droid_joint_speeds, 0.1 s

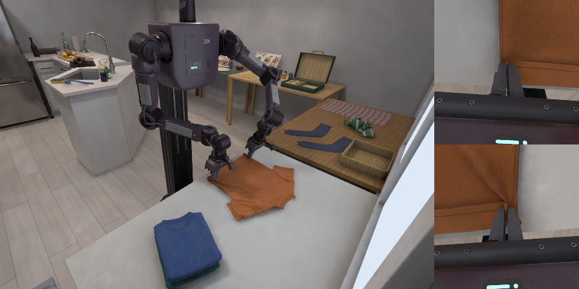R joints -9 2 -27 94 27 -95 0, 335 -94 32, -17 0 -99, 1 -100 0, 4. L joints 50 37 -88 83 -75 -15 134, 334 182 28, -31 -1 -95, 1 -100 1, 2. Torso joints 865. Base. Camera 901 -661 691, -60 62 -51, 71 71 2

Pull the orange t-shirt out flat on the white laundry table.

[-0.23, 0.25, -0.21, 0.44, 0.11, 0.21, 0.13, 0.95, -0.07, 0.37, 0.02, 0.73, 0.23, -0.45, 0.24, 1.00, -0.001, 0.000, 0.000, 0.00]
